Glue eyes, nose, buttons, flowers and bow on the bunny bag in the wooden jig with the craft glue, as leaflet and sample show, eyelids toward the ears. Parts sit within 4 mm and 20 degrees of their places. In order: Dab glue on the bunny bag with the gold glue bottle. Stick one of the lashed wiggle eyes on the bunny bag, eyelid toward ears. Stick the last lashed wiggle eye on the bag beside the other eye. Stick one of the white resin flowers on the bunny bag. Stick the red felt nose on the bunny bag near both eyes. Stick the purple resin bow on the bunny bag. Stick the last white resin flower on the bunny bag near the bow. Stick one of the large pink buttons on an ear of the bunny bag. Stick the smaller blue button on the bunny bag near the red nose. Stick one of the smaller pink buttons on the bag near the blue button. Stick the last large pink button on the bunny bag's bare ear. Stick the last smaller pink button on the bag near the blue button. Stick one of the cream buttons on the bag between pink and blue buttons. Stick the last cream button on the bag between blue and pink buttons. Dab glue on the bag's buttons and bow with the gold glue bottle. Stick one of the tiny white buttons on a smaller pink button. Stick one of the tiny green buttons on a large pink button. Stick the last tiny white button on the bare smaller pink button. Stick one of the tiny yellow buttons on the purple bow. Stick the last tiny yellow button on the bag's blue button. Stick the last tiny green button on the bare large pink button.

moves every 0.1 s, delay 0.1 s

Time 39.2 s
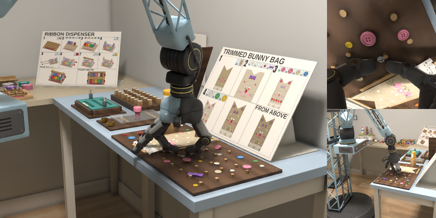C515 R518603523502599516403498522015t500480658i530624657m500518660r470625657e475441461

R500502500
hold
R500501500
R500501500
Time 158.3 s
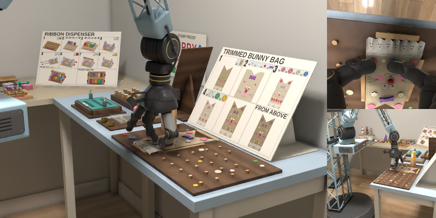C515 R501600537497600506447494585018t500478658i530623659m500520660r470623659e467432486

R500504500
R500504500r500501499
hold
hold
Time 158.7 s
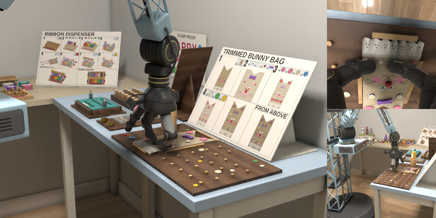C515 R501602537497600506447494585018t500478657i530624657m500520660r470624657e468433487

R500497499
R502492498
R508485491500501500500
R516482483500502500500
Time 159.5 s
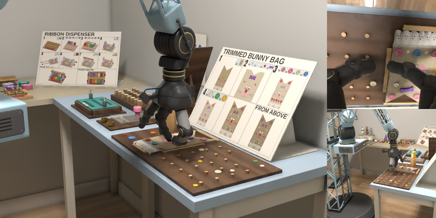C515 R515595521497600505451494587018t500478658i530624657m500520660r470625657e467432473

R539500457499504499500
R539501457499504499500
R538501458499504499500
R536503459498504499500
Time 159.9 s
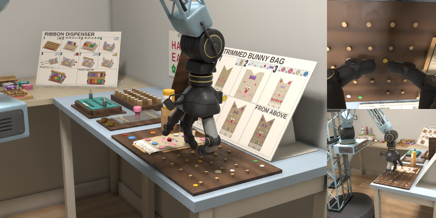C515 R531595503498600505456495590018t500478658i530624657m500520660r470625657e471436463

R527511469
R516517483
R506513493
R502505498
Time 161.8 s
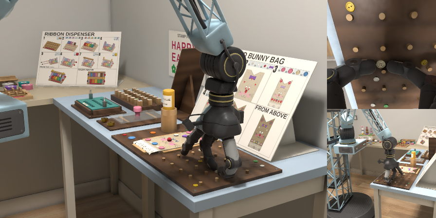C515 R539605494499600503459497591018t500478657i530624657m500520660r470625657e478444460

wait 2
Rt500503501m500496500
Rt500504501m500495500
Rm500495500
Rt500504500m500495500
Rt500499500m500499499
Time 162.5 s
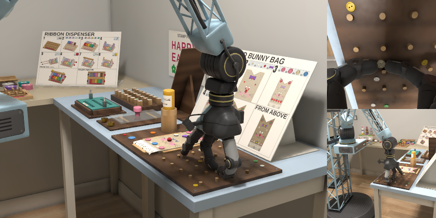C515 R539604494499600503459497591011t500481658i530624657m500515661r470625657e478444460

Rt500499499i500497503m500498498r500497503
Ri500496504r500495504
Ri500495504m500499500
Ri500495504
Ri500496503r500497502
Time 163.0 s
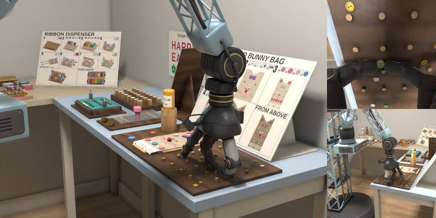C515 R539605494499600503459496591011t500480657i530620661m500515659r470620661e478444460

hold
R500498500
R500494500
R498486502500498500500t500501500i500499501m500499499r500499501
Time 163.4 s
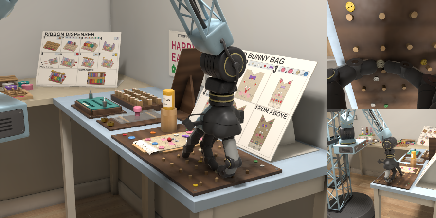C515 R539604494499600503459496591011t500480657i530617663m500515660r470618662e477443460

R494476507500494500500
R485475518499486499500
R473485530499476499500
R465495540499468500500m500499500
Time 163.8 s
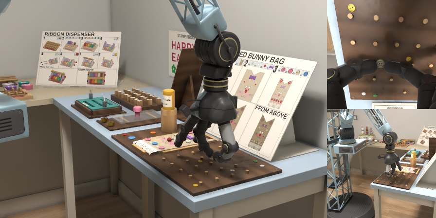C515 R533595501499600502442498581011t500480657i530617664m500515659r470617663e471437462

R463499543499466500500
R462499543499466500500
R461500543500466499500
R462500543500466499500e499498513
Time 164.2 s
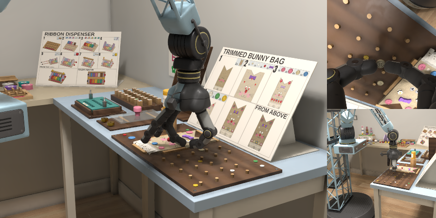C515 R517595519499600500410499543011t500480657i530617664m500515660r470617663e469434469

R462500542500466500500e501499514
R466503538500469500500e503501515
R471507532500475500500e505504516
R481511521500483500500
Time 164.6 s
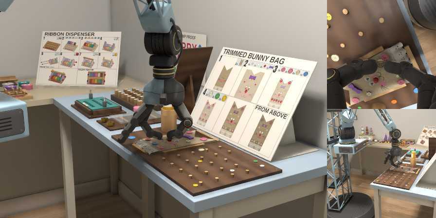C515 R503596535501600499400501499011t500480657i530617664m500515660r470617663e470434476

R491514510
R498512502
Rt500501500
hold
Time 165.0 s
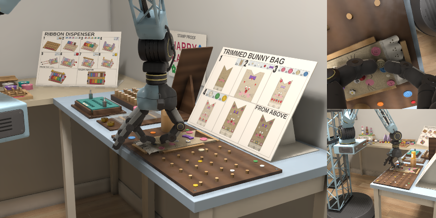C515 R501601538500600500400500493011t500481657i530617664m500515660r470617663e473437479

hold
R501501499
R501502498
R501503498
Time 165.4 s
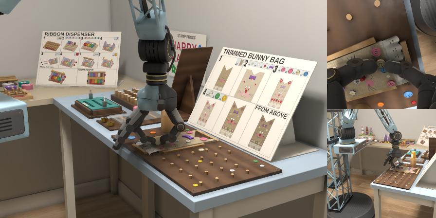C515 R501601537500600500400500493011t500481658i530617664m500515660r470617663e473437478

R500503499501499500500
R500503500
R500503500500500500500
hold
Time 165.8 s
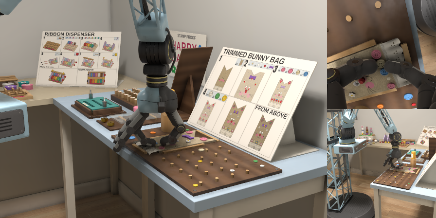C515 R501603537500600500400500492011t500481658i530617664m500515660r470617663e474438478

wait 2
R500500500m500499500
Rt500500499m500499500
R500499500t500499500m500501500
hold
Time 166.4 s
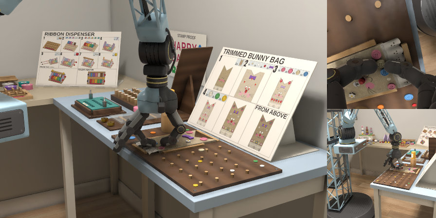C515 R501603537500600500400500492011t500480657i530617664m500515660r470617663e474438478

R500496500t500498500m500502500
R499493500500500501500t500497500i500504497m500504500r500503497
R491493499500500504500t500498500i500506495m500504500r500506496
R483496498499500507500i500506495r500506495
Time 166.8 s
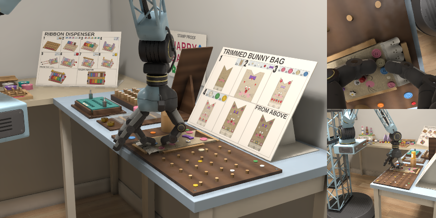C515 R501600537499600500400499492016t500478657i530619662m500517660r470618662e473437476

R486501499i500504496r500505496
R495504500500500502500i500503497
R500505501
R501504500r500501499
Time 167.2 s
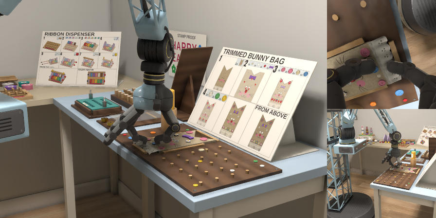C515 R496601537494600500400494492018t500478657i530624658m500519660r470624658e474439475

R500502500
Rt500500501
hold
hold
R500497499
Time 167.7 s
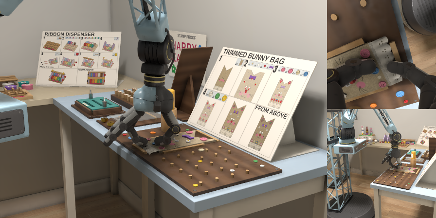C515 R496602537494600500400494492018t500478657i530624657m500519660r470624657e475439475

R500492499500502500500
R502486499500511500500
R505484500500522500500
R508488499500535500500
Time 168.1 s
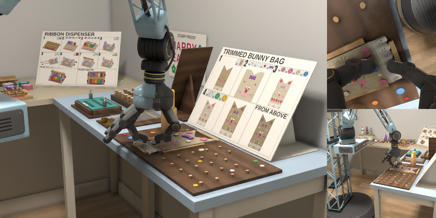C515 R497598536494600500400494503018t500478658i530624657m500519660r470624657e471435475

R510494499500544500500
R511498499500549501500
R511500499500549500500
R511500497500549500500
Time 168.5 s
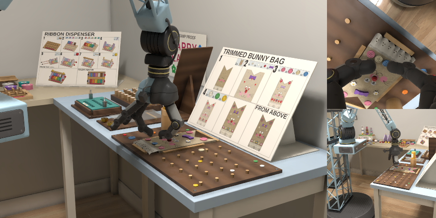C515 R501595536495600504423493563018t500478658i530624657m500519660r470624657e466431481

R510499498500549500500
R511500498500549500500
R511500499500549500500
R510499499500549500500
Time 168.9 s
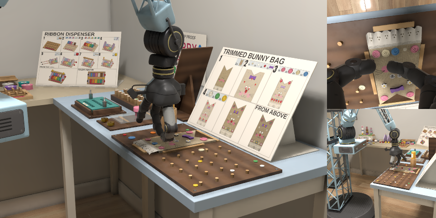C515 R506595536499600506484494598018t500478658i530624657m500519660r470624657e462429490

R510499499500548500500
R511500499499548500500
R511500499499549500500
R510500499499549499500
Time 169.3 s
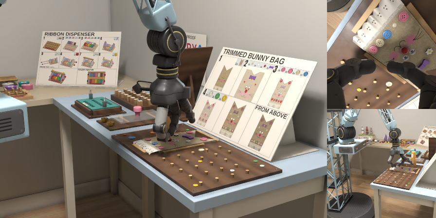C515 R510595535502600505553494585018t500478658i530624657m500519660r470624657e458428500

R510500498499549499500
R511499499500549500500
R511499499500548500500
R511500499500548500500e494505526
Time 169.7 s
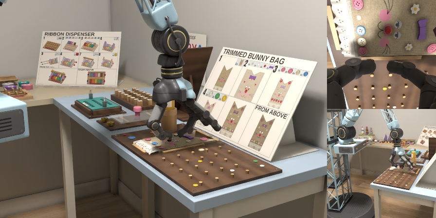C515 R515595535505600502596495528018t500478658i530624657m500519660r470624657e454428512

R510501499500549500500e495506527
R511500499499549500500e495507528
R511500499499549500500e494508528
R511500499500549499500e494510528
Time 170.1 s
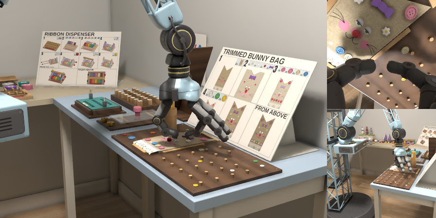C515 R519595535504600498590496457018t500478658i530624657m500519660r470624657e452431523

R511501498500549499500e495511528
R511500499500548499500
R511500499500548500500
R511500499500549500500
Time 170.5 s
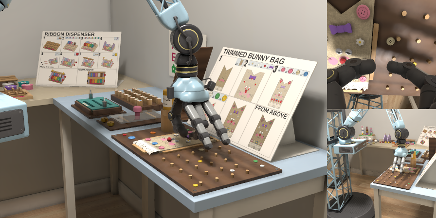C515 R524595534502600496540496408018t500478658i530624657m500519660r470624657e451436534

R511500498500549499500
R511500499500549499500
R511500498500549499500
R512502498501549499500
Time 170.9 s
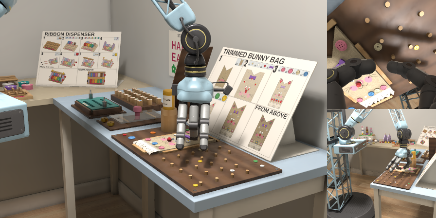C515 R528595534499600496469496405018t500478658i530624657m500519660r470624657e450443545

R511505498501546499500
R508511499500535500500
R505516499500522500500
R502512499500511500500
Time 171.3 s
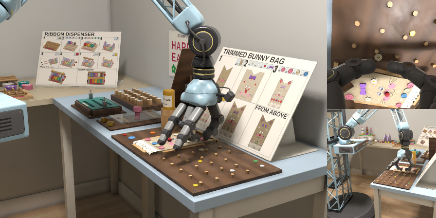C515 R532598533497600498421496439018t500478658i530624657m500519660r470624657e452451552

hold
hold
hold
R499502503
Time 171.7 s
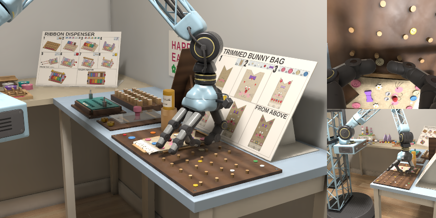C515 R533600533497600498417496444018t500478658i530624657m500519660r470624657e453451552

R497504506
R497506506
R499507502
R500507500
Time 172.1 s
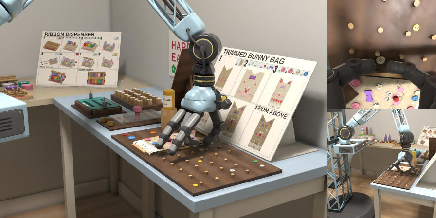C515 R532602535497600498418496444018t500478658i530624657m500519660r470624657e453453553

R501506500
R500504500
R500503500
hold
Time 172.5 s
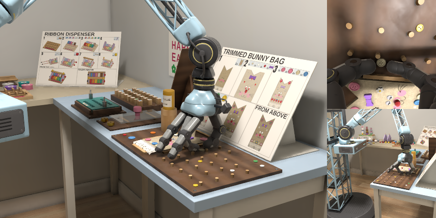C515 R532605535497600498418496444018t500478658i530624657m500519660r470624657e454454553

hold
Rt500501500m500499500
Rt500505500m500495500
hold
Rm500495500
Rt500503500m500495500
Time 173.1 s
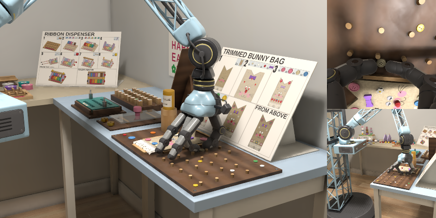C515 R532605535497600498418496444011t500482658i530624657m500516660r470624657e454454553

Rt500499500i500498502m500498499r500498502
Ri500496504r500496504
Ri500495504r500495505
Ri500495504m500499499r500495504
Ri500496503r500499501
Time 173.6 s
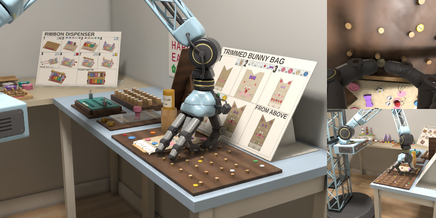C515 R532605535497600498418496444011t500481658i530620661m500515660r470621660e454454553

Rt500501500
hold
R500496500
R500491500
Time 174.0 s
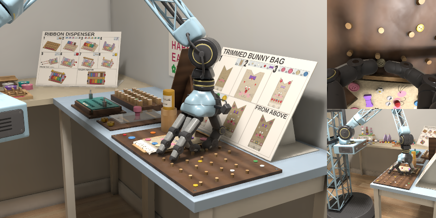C515 R532605535497600498418496444011t500481658i530618663m500515660r470620661e454454553

R496482501500499499500i500499501
R490476503r500499500
R475480509500497499500
R462490514500495500500
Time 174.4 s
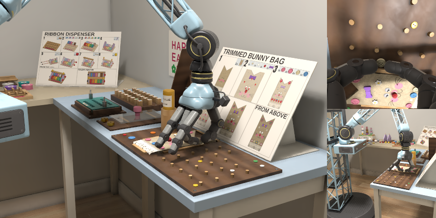C515 R529597536498600498418498443011t500481658i530617663m500515660r470619662e446447552

R454497516500493500500r500497502
R453499516501493499500
R453500517501493499500
R454501517501494500500r500499501
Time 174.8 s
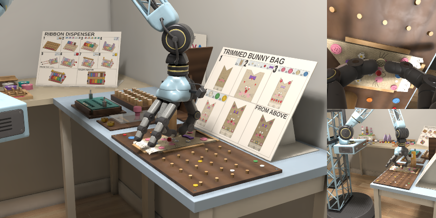C515 R510596543500600499424500435011t500481658i530617664m500515660r470617663e433438551

R462505514500495500500
R472509509500496500500
R485513505
R495513501
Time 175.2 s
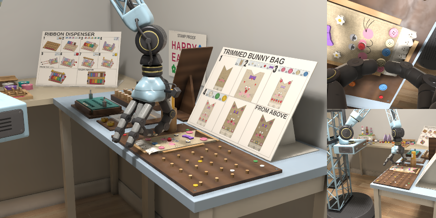C515 R496598548501600500429500430011t500481658i530617664m500515660r470616664e428436551

R500509500
Rm500499500
Rt500501499
hold
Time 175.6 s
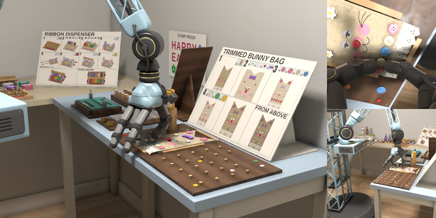C515 R495601548500600500429500430011t500481658i530617664m500515660r470616664e429437552

hold
R500502500
R500504500
R500505500
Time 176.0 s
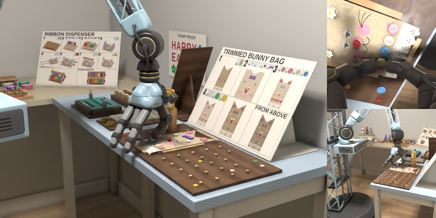C515 R495602548500600500429500430011t500481657i530617664m500515660r470616664e430437552

R499503500
R499502500
hold
hold
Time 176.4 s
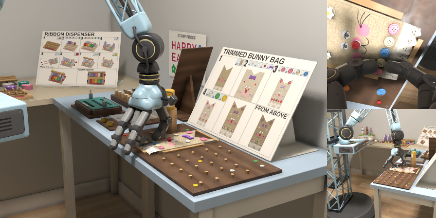C515 R495603548500600500429500430011t500481657i530617664m500515660r470616664e431438552

R500500500t500501500
hold
Rt500499500m500501500
R500499500
R500496500t500498500m500502500
R499493498500500501500t500497500i500502499m500504500r500502499
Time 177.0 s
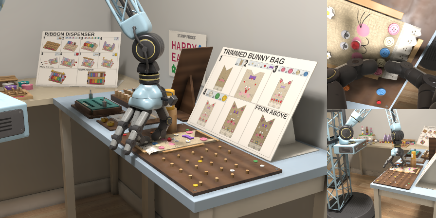C515 R495603548500600500429500430012t500481657i530617664m500516660r470616664e430437552

R493493492498500503500i500505496r500505496
R489496487495500505500i500506495r500506495
R491500490r500505496
R497503496i500503497r500504497
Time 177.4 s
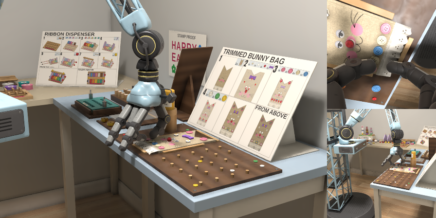C515 R492600545496600496429494430018t500478657i530622660m500519660r470621660e428437553

R500505498i500502498r500502498
R500505500
Rr500501499
Rt500500501
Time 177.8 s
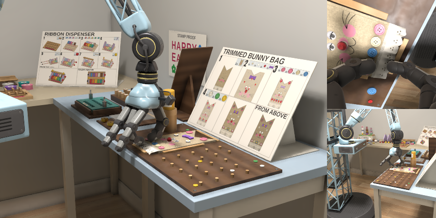C515 R492602544496600495429494430018t500478657i530624658m500519660r470621660e429438554

Rr500503497
Rt500499502r500503497
R500500500
R500496500r500504496
R500492500
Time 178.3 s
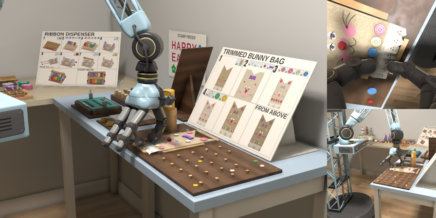C515 R492601544496600496429494430018t500478658i530624657m500519660r470622660e428438553

R500487500
R500485500r500503497
R500489500t500500499
hold
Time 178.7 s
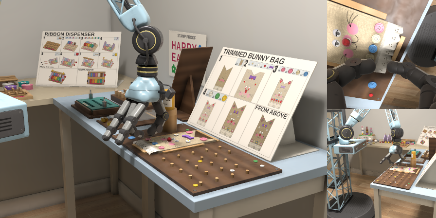C515 R492596544496600496429494430018t500478658i530624657m500519660r470621660e425435552

hold
Rr500503497
R499499502500498500500t500498500m500502500
R492493508500488501500t500495500m500506500
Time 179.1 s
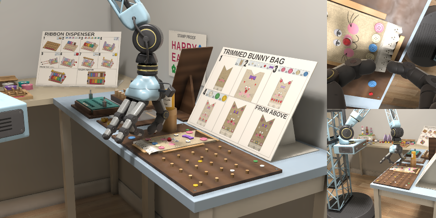C515 R492596544495600495430494429019t500478658i530624657m500520660r470620661e425435552

R483487516500475502500t500492500m500509500r500503497
R475481524501463502500t500489500m500511500
R470478530501455503500t500488502m500511502r500503497
R467477532500451503500t500490504m500510505r500503497
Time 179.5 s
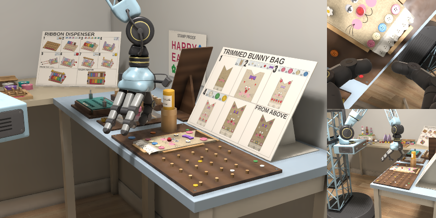C515 R482589553495600494472493404040t500468658i530624657m500531660r470618662e416427545

R466477532499450504500r500503497
R466477532499450504500r500503497
R467477532499451504500
R467477533498451503500
